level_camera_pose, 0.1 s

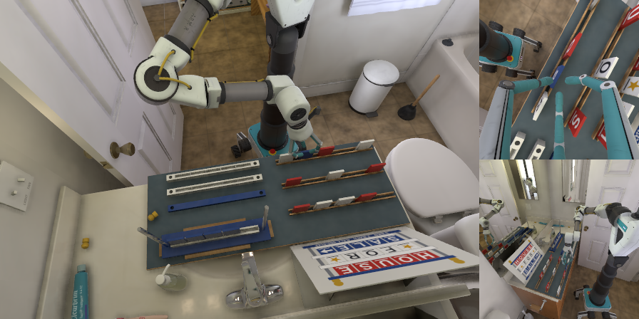R 209 841 487, 29 95 5, 15 0 -99, 27, tips 0 -20 199, 17 10 199, -17 10 199. Base. Camera 945, -4 88 47, 100 5 0
R552710372529595505515500401027t500500500i500500500m500500500 B500500500

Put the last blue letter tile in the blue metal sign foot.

R554711373530595505515500401027m501500499
